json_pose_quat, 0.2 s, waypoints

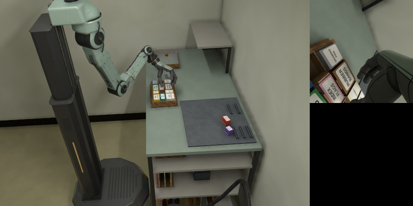R 475 293 97, 1 -49 -87, 99 11 -5, 51, tips 19 21 149, 30 91 150, 8 91 150, -14 49 79. Base. Camera 359 -1313 1178, 1 79 -61, 100 -5 -5
{"arm": {"position": [0.475, 0.293, 0.097], "rotation": [0.171, 0.640, 0.726, -0.184], "gripper": 0.051, "thumb": [0.019, 0.021, 0.149], "index": [0.030, 0.091, 0.150], "middle": [0.008, 0.091, 0.150], "ring": [-0.014, 0.049, 0.079]}, "base": [0.000, 0.000, 0.000]}

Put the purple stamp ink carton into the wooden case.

{"arm": {"position": [0.511, 0.246, 0.097], "rotation": [0.158, 0.634, 0.740, -0.162], "thumb": [0.020, 0.021, 0.149], "ring": [-0.014, 0.048, 0.079]}}
